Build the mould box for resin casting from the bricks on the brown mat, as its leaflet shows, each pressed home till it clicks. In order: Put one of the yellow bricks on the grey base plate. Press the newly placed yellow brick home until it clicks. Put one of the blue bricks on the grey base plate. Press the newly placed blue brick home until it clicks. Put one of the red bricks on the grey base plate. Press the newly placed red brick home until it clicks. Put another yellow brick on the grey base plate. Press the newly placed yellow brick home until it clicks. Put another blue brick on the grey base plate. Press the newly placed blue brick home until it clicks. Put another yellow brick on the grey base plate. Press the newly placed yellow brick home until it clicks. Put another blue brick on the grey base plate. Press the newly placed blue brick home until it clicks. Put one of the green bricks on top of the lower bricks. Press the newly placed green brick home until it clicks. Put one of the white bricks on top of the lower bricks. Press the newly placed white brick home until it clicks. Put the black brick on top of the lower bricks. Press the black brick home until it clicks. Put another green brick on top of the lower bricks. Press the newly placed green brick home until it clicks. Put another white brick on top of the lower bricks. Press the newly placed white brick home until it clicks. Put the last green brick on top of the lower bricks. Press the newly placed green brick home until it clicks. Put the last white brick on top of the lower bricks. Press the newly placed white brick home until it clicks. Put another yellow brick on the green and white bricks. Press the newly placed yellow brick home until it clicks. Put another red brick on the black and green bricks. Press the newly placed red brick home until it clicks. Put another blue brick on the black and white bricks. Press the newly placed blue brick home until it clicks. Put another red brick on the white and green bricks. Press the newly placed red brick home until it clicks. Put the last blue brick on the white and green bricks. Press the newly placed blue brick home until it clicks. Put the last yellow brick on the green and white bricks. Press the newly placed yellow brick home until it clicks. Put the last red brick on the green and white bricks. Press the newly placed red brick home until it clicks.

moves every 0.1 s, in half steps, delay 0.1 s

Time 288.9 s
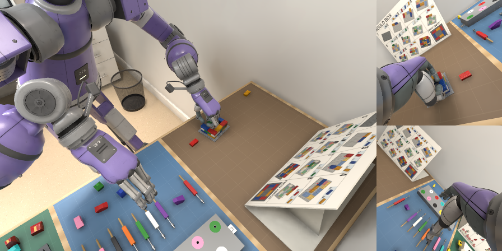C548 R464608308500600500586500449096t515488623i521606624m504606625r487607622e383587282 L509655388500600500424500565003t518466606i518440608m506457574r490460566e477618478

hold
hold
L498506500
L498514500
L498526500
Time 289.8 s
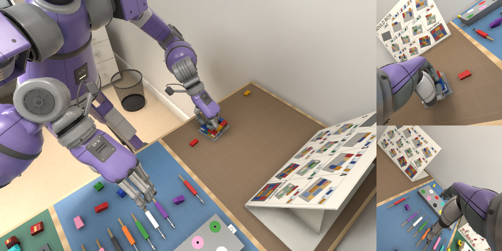C548 R464608308500600500586500449096t515488623i521606624m504606625r487607622e383587282 L510657388501600498424502565001t518465604i519441605m506457574r490460566e475618478

Lt500499502i500501502m500500498r500500498
Lt501498501i500502501m500500497r500500497
Lt501497502m500500497
Li500502502m500500497r500500497
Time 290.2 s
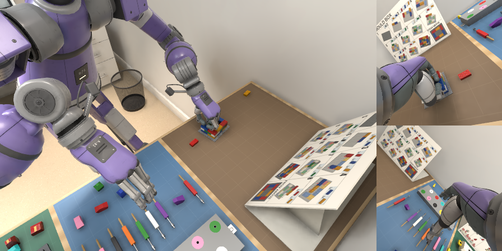C548 R464608308500600500586500449096t515488623i521606624m504606625r487607622e383587282 L510658388501600498424502565000t518462602i519443603m506456571r490460564e475618478

Lm500500497r500500497
L495522503t500500502m500500497
L497514503m500500497r500500497
L498508500
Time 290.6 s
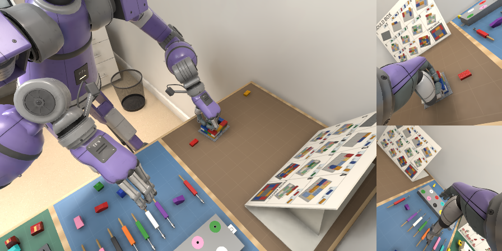C548 R464608308500600500586500449096t515488623i521606624m504606625r487607622e383587282 L510658388501600499424501565000t518461602i519443603m507456568r490460560e475618478

L498504500t500501502m500500497r500499497
L498504500t500501502i500500503m500500497
Lt500502502i500499503m500499499r500499499
Li499498503m500499501r500499501
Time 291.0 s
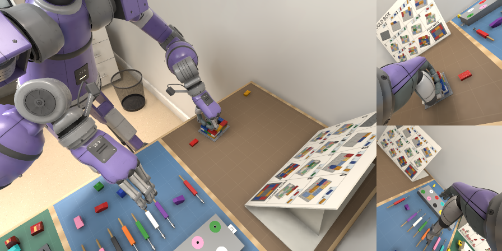C548 R464608308500600500586500449096t515488623i521606624m504606625r487607622e383587282 L510657388500600499424501565000t518462604i519444605m507456564r490459557e476619477

Lt500503502i499497502m500500503r500500503
L496506501m500501504r500501503
L495500503m500501504r500501503
L493500504m500500504r500501503
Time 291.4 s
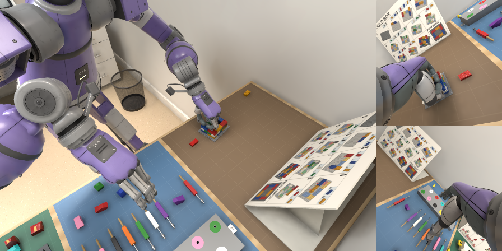C548 R464608308500600500586500449096t515488623i521606624m504606625r487607622e383587282 L510657388500600499424500565000t518463605i519443606m507457568r490459560e476619477

L495514503t500502501i500498501r500500503
L497528503i500499501m500500502
L497534503t500500501i500500502m500500502
L497536503t500501502i500499502r500500501
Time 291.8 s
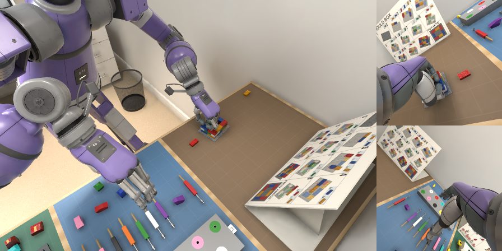C548 R464608308500600500586500449096t515488623i521606624m504606625r487607622e383587282 L509657388501600498424502565000t518464604i519442605m507457572r490459564e475619478

L495536505t500500502i500500502m499500500
Lt500499502i499500502m500500497r500500498
Lt500499502i499501502r500500497
Lt500498502i500502502m500500497
Lm500500497r500500497
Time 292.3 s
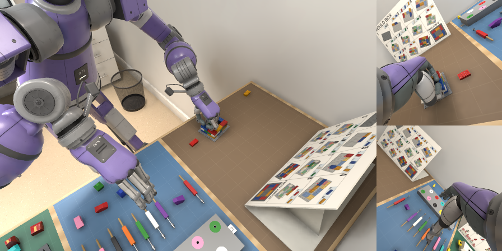C548 R464608308500600500586500449096t515488623i521606624m504606625r487607622e383587282 L510658388501600498424502565000t517462602i519442603m507457570r490459562e475619478

Lm500500497
L495524503m500500497r500499497
L497516503
L498508500m500500497r500499498
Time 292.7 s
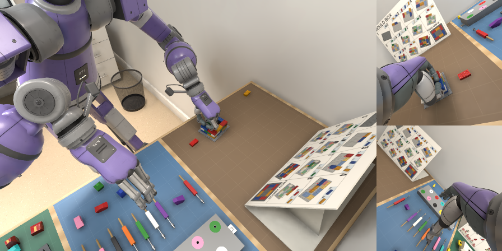C548 R464608308500600500586500449096t515488623i521606624m504606625r487607622e383587282 L510658388501600498424502565000t517461602i519443603m506457566r490459559e475619478

L498504500t501501502i500501503m500499498r500499498
L498504500t500502502i499500503m500499499r500499499
Li499498502m500499502r500500501
Lt500503501i499498502m500500503r500501503
